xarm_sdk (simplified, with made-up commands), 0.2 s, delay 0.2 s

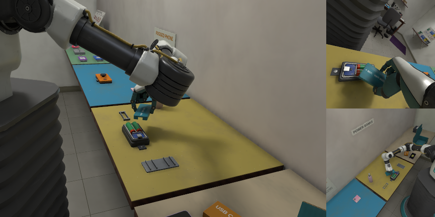R 337 -365 978, 0 0 -100, 1 100 0, 30, tips 15 15 124, 15 76 125, 6 45 62, -10 42 56, -22 42 51. Base. Camera -592 -536 1381, 92 9 -39, 13 -99 6
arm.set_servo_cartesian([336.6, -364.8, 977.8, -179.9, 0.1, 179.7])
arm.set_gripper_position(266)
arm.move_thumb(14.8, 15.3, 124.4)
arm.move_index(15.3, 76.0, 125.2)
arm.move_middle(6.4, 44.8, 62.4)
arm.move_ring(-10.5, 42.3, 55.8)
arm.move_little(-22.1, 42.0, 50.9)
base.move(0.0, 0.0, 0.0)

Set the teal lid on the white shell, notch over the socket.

arm.set_servo_cartesian([314.9, -359.3, 972.4, -180.0, 0.1, 190.5])
arm.set_gripper_position(129)
arm.move_thumb(15.3, 27.0, 122.3)
arm.move_index(16.5, 64.6, 123.2)
arm.move_middle(6.4, 44.9, 62.3)
arm.move_ring(-10.7, 42.6, 55.6)
arm.move_little(-21.7, 41.9, 50.9)
base.move(-0.2, -0.3, 0.0)
